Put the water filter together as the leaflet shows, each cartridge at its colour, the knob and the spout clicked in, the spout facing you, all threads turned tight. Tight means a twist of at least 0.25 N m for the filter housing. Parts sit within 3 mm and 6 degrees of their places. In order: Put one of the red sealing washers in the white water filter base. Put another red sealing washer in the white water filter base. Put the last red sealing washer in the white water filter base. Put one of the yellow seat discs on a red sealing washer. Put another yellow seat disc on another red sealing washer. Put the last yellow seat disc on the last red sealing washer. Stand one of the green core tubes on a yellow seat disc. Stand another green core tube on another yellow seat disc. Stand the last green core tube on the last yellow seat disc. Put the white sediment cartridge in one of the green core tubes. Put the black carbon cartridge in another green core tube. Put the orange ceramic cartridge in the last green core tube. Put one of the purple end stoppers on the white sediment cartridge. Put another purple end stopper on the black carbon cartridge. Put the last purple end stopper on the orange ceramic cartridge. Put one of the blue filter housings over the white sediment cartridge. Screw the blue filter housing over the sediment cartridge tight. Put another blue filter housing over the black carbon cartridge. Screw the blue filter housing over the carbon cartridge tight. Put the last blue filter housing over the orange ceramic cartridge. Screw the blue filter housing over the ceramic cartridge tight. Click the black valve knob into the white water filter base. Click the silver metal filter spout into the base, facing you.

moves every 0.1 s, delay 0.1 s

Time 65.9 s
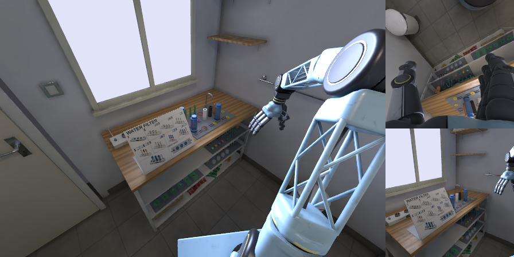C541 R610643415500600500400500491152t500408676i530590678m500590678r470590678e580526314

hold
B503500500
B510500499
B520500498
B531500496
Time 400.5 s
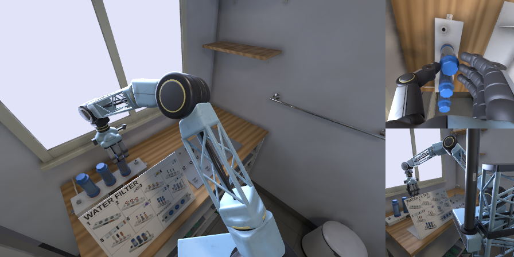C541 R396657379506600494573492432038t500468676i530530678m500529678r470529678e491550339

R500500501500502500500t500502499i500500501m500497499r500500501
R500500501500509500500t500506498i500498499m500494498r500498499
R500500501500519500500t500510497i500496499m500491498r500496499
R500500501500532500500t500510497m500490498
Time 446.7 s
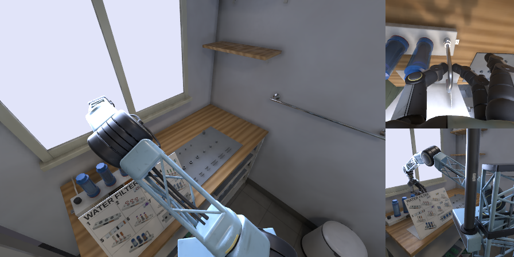C541 R407663396530594484568490573006t500485675i530588679m500514677r470586680e452569317

R501495499t500503499i500505498m500493498r500507497
Ri500507497m500495498r500508497
Rt500503499i500508496r500509496
Ri500509496m500495498r500509496
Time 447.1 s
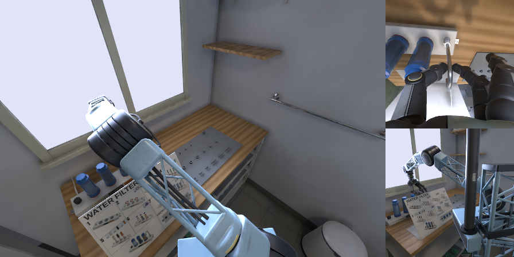C541 R407661396530594484568490573008t500483675i530593677m500515678r470593677e452568317

R500499500i500509496r500509496
Rt500502499i500505498m500497499r500505498
Rt500501500i500498501m500499500r500498501
Rt500499500i500494503m500501500r500494503
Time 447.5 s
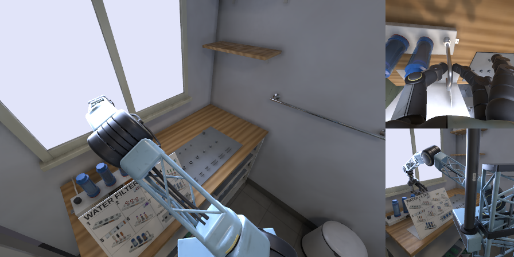C541 R407661396531594484568490573008t500483675i530602673m500515678r470602673e452568317

hold
Rt500499500r500497501
Rt500499500m500501500
Rt500497500i500499500m500503500
Rt500493500i500509495m500507500r500510495
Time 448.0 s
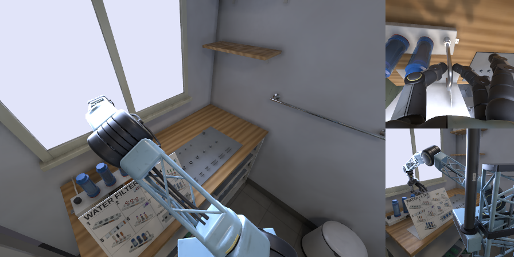C541 R407661396530594484568490573011t500482676i530597676m500517678r470596676e452568317

Rt500491500i500516491m500508500r500516491
Ri500519489r500517490
Ri500516489r500516490
Ri500513490r500512492
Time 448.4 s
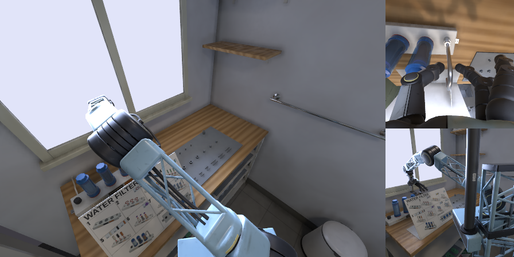C541 R407661396531594484568490573027t500474676i530613667m500525678r470611667e452568317

R500499500i500509492r500510492
R500496500i500506495
R500490500i500503497r500504496
R501480499r500503497
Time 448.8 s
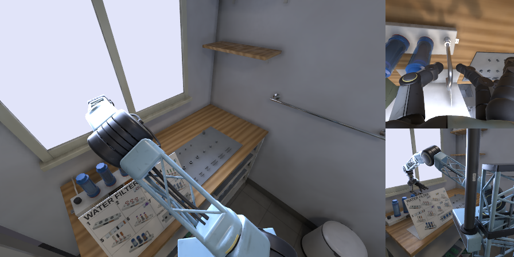C541 R407661396531594484568490573029t500473676i530623659m500525679r470620661e452568317

R502470498i500501499
R505459496
R507453494r500503497
R512451489
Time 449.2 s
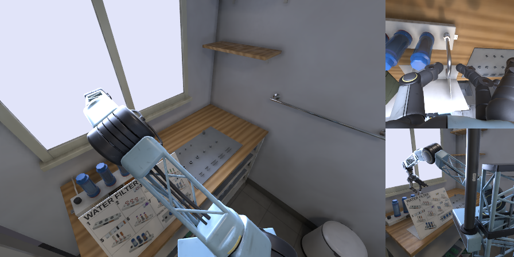C541 R408650395530594484568490573029t500473676i530625657m500525679r470619662e455564315

R516456483r500503497
R520465479r500503497
R521476479r500503497
R518488483
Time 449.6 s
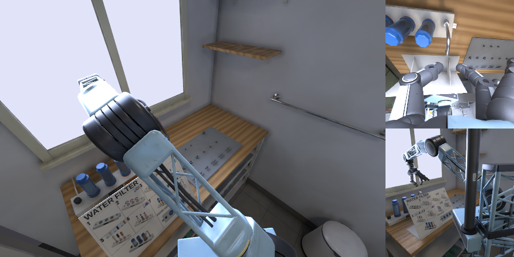C541 R413632389530594485568490573029t500473676i530625657m500525679r470617664e462552309

R513495487r500505496
R507499493
hold
Rr500505496
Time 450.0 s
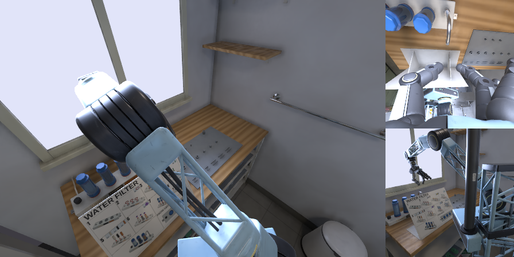C541 R419629384530594484568490573029t500473676i530625657m500525679r470619662e466544303

Rr500505496
hold
hold
hold
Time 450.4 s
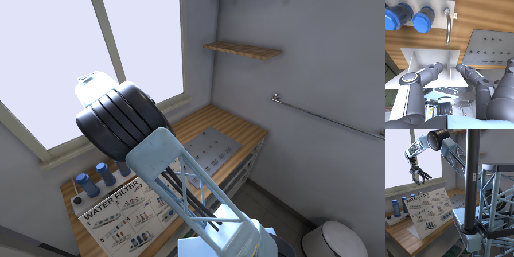C541 R419629384530594484568490573029t500473676i530625657m500525679r470624658e466545303

hold
hold
hold
hold
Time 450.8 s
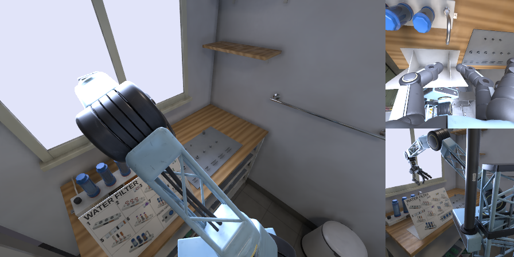C541 R419629384530594484568490573029t500473676i530625657m500525679r470625657e466545303

hold
hold
hold
hold
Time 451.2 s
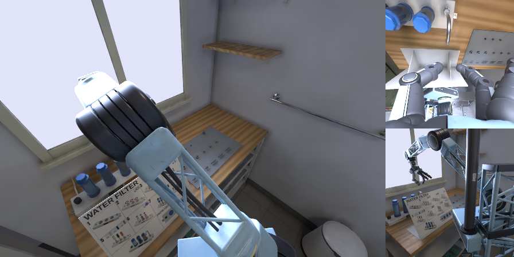C541 R419629384531594484568490573029t500473676i530625657m500525679r470625657e466545303

done
